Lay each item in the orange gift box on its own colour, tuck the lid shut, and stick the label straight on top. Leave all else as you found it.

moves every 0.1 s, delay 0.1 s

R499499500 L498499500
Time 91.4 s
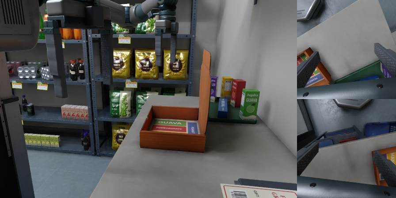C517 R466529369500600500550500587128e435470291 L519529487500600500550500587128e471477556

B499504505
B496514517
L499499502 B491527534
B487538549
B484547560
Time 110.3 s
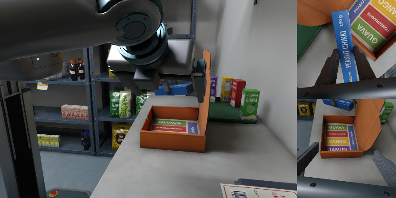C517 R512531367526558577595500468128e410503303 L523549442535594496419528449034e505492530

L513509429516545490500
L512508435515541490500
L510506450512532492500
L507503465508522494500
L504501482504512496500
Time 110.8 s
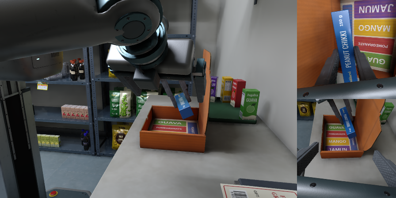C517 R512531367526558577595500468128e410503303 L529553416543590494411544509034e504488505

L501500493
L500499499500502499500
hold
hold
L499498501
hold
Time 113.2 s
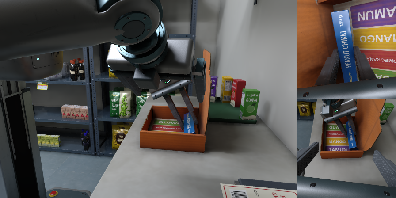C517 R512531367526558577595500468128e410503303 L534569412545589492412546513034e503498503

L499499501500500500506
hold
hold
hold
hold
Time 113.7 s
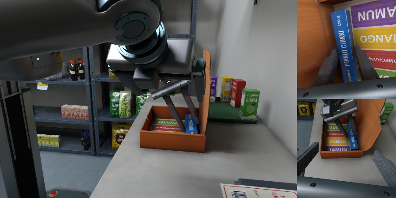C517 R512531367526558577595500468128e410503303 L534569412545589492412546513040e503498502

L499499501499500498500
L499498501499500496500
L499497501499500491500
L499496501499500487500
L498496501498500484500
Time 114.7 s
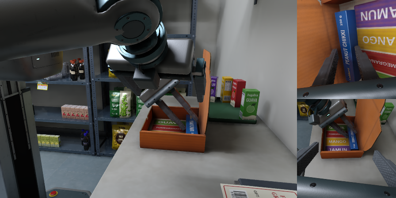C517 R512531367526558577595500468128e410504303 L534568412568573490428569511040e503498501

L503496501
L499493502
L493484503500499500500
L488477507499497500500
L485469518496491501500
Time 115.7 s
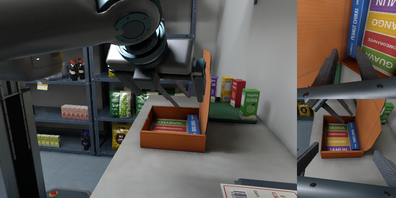C517 R512531368526558577595500468128e410503303 L529550430567574501429565473040e505487513

L499469574481453501500e496434532
L506470572481452499500e493439533
L519474566482452497500e492454530
L532478560483452494500e492464525
L545481555484452492500e494479519
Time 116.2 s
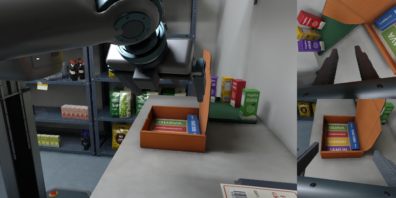C517 R511531367526558577595500467128e410503303 L532537461559577524470548418040e502463528

L554482550485452490500e497491514
L558484548487453488500
L559485547488454485500
L555491545489454483500e502504490
L549498541490455481500e502505484
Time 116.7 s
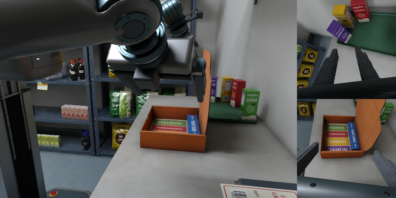C517 R512531367526558577595500467128e410503303 L556531482546576546542527414040e502462531

L537509531492459481500
L524519521494465482500
L512523512497474486500
L504521506498483490500
L499513503
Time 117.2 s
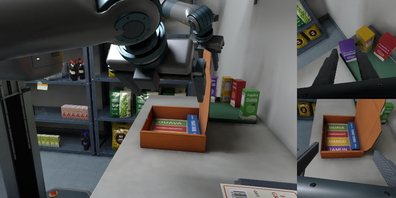C517 R512531367526558577595500467128e410503303 L570536493534572560584504447040e503468524

L498505502500497497500
L498501501
hold
hold
hold
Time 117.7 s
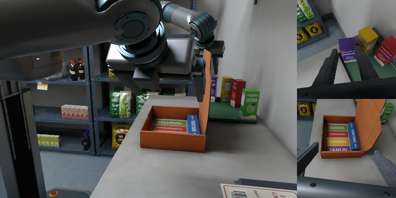C517 R512531367526558577595500468128e410503303 L570539494533570563588500453040e504471523

hold
L500503502499500500524
L501508504499501500500
L502516506
L503522508500502500500
L504526508
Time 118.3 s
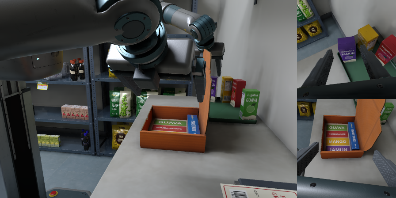C517 R512531367526558577595500468128e410503303 L570543495534571562588500452064e504474524

L504525508
L503522508
L502517507
L501512506
L501507504500500500500
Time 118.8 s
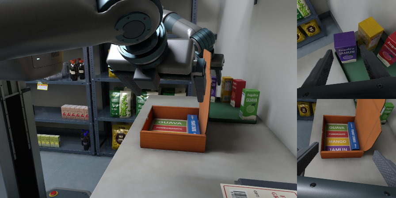C517 R512531367526558577595500468128e410503303 L572553498534571562587500452064e505479525

hold
hold
hold
L499499502500500500480
hold
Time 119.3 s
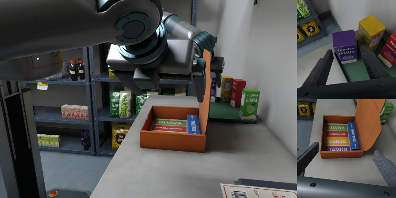C517 R512531367526558577595500468128e410503303 L573555498534571562587500452062e505480525

hold
hold
L499498501
L499495501
L499490501
L499479501501503502500
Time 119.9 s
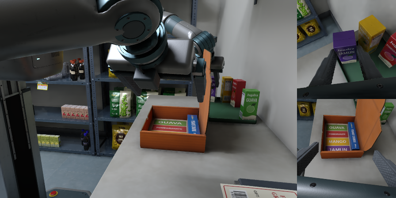C517 R512531367526558577595500468128e410503303 L573554498534571562588500452047e505479525

L498468501502508505500
L496459499505517510500
L492456495507526515500
L484462487511536520500
L475472479513542523500e493469509
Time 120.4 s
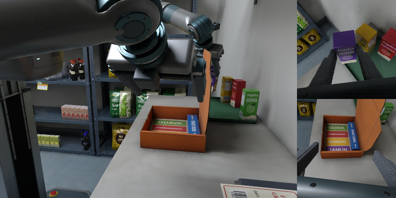C517 R512531367526558577595500468128e410503303 L571538496539572557568519429047e503467530

L464486471516546524500e494475504
L456495466517547524500e495479498
L451501463519548522500e496484494
L450503462519548521500e496485490
L450503461520548519500e496485485
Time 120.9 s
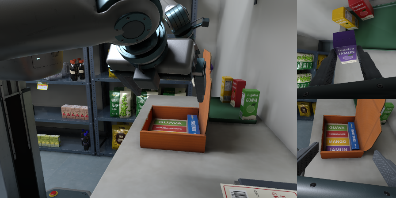C517 R512531367526558577595500468128e410503303 L552535481550575543494553415047e501457531

L449503461521548518500e496485481
L450504460522548517500e496486476
L451504460523548515500
L456505457524549513500
L461507453524549512500
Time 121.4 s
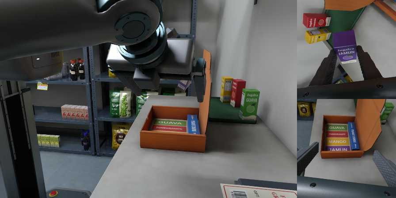C517 R512531367526558577595500468128e410503303 L533537465557576530435565459047e499451523

L469509447525549510500
L475511443526548508500e493497451
L478512441527548505500e490498447
L480512440527548503500e488498447
L480512440528548502500e486500448
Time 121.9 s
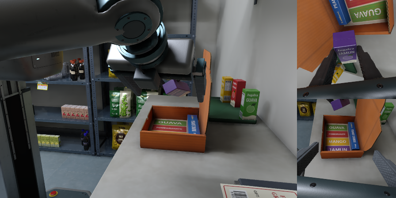C517 R512531367526558577595500468128e410503303 L520543437565575513430552548047e495448499

L480511440528548501500e484500450
L480511441529548499500e481501449
L480511441529547497500e484509454
L481510445527543495500e490519462
L483509452524538495500e497528473
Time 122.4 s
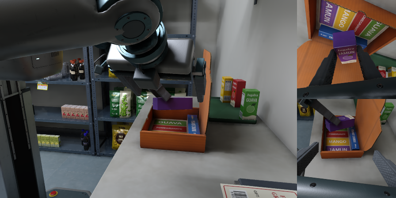C517 R511531367526558577595500468128e410503303 L512548410569572497486518597047e488451478

L488506465517528496500e500524483
L492504477511519497500e502520490
L495501489506510499500e502513495
hold
hold
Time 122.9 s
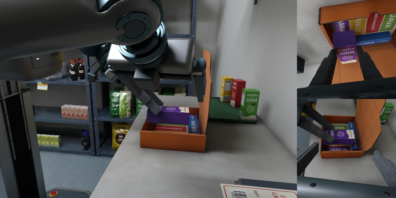C517 R512531368526558577595500468128e410503303 L508551399569571490515500599047e488458474

L499498502499500499500
hold
hold
L499502501500500500500
L497507501
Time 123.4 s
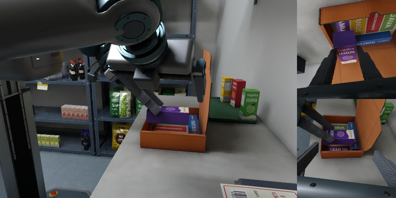C517 R512531367526558577595500468128e410503303 L508551399570571489515500599047e489458474

L496515502500500501500e506520500
L496521502500500501500e510532502
L497525502e509533501
L499526502e505529497
L500522501e504525498
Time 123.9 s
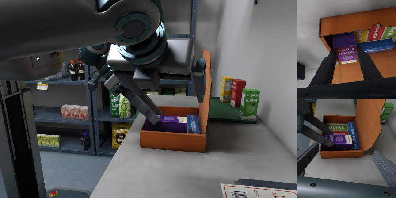C517 R512531367526558577595500467128e410503303 L508561400569572490515500599047e491469474

L501517501e504523500
L502511501e505522503
L502506501e505518505
L501502501
hold
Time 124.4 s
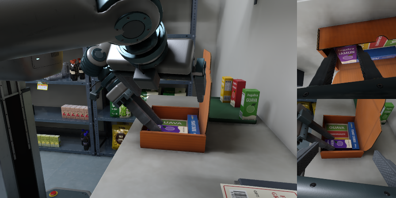C517 R512531367526558577595500468128e410503303 L509566400569572489515500599047e493477475

hold
hold
L499499501500500500506
hold
hold
hold
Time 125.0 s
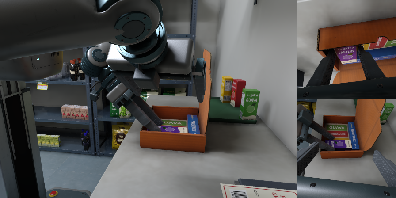C517 R512531367526558577595500468128e410503303 L509566400569572490515500599053e493477475

L499497501
L499493501
L499486503499499500500
L501478506498498500500
L504473514493493501500
L508472527487486502500
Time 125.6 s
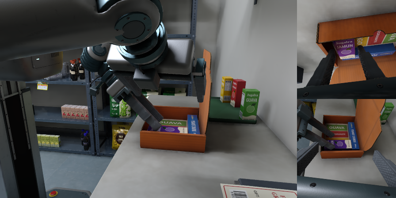C517 R512531367526558577595500468128e410503303 L509561400569572489513502599053e494475476

L514474543479477503500
L518477557472470504500
L522480566467465505500
L523482570465462505500
L523483571464461504500
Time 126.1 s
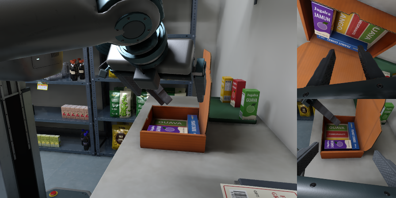C517 R512531368526558577595500468128e410503303 L516551422569572490473538589053e501473498

L523483571464461504500
L525484570464461504500
L529485568464461504500
L535488563464461504500
L542490558464461504500
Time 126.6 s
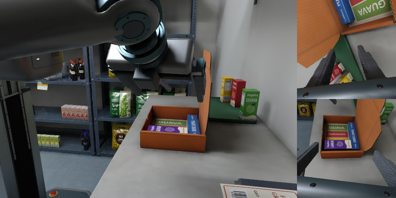C517 R512531367526558577595500467128e410503303 L529544455569571491431570519053e504486543

L550492554464461504500
L555494550464462504500
L558495549464462503500e482524545
L559495548464462503500
L559494548464461502500
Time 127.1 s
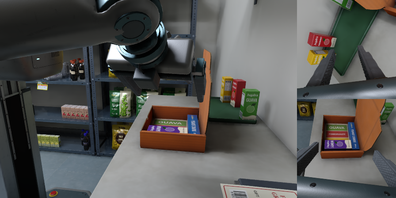C517 R512531367526558577595500468128e410503303 L554541478569572493439553441053e496497567

L559495548464462502500
L556495546465464502500
L551496542468467502500
L540496533474473501500
L528497523482481500500
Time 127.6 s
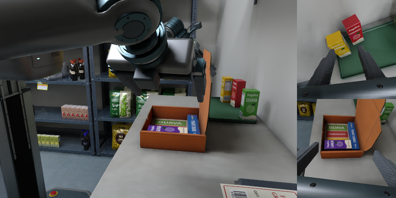C517 R512531368526558577595500467128e410503303 L578540497570571494482509402053e490506575

L516497513490489500500
L507498506495495500500
L502498502
hold
hold
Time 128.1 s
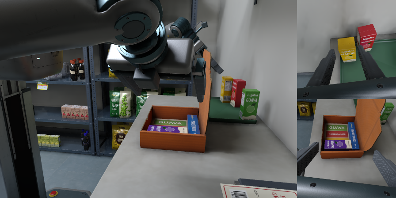C517 R512531367526558577595500468128e410503303 L582539500570571494492500400053e490507575

hold
hold
L499500499
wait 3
L500503501500500500517e501499499
L501508502
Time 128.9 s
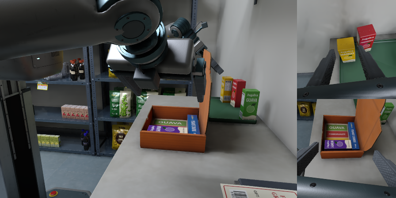C517 R512531367526558577595500468128e410503303 L582540500570571494492500400054e490507575

L504515502
L506522502
L507525501
L507525500
L507521500
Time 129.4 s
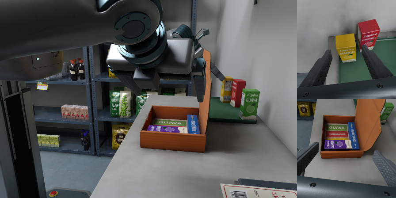C517 R512531367526558577595500468128e410503303 L585549500570571494492500400070e490511574

L506517500
L504512500
L502507500
hold
hold
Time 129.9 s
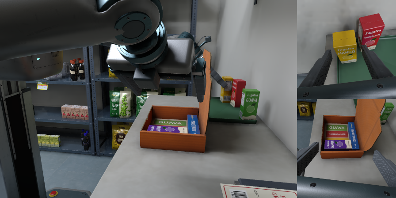C517 R512531368526558577595500468128e410503303 L587555500570571494492500400070e490514572

L499499501
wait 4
L499499502
hold
hold
hold
L499499501500500499474
hold
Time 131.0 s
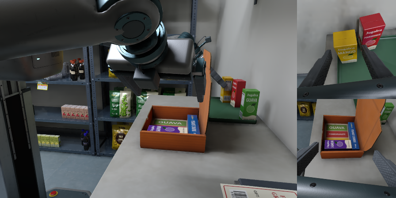C517 R512531367526558577595500468128e410503303 L587555500570571494492500400070e490514573

hold
hold
hold
hold
hold
